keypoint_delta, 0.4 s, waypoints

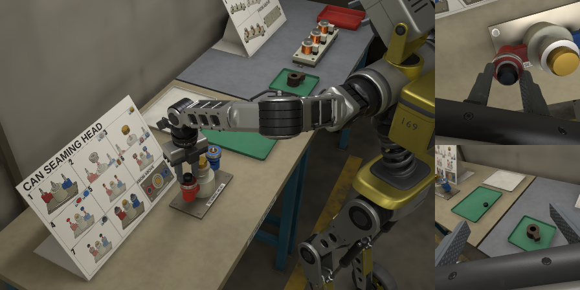R 478 681 1502, -93 34 -12, -16 -9 98, 110. L -91 873 908, 0 100 0, 83 0 56, 36. Base. Camera 1004, -1 65 76, 100 1 0

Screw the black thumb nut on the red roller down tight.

R500500500 L500500500459500524542500475 B500500500
